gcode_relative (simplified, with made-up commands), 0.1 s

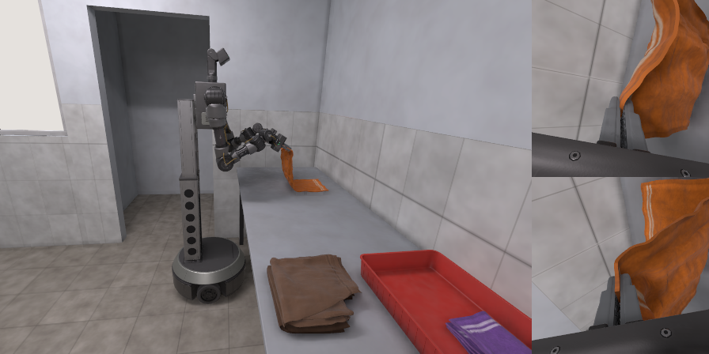R 553 -117 309, 84 29 -46, -49 1 -87, 3. L 544 57 317, 84 -28 -47, -49 1 -87, 3. Base. Camera 92 -1753 638, 18 94 -30, 98 -17 4

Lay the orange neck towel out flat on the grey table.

T1 G91 G1 X-11.1 Y0.7 Z-10.4 A-0.1 B0.5 C0.0 S0.0
T2 G91 G1 X-11.1 Y0.4 Z-10.0 A0.0 B0.0 C0.0 S3.5
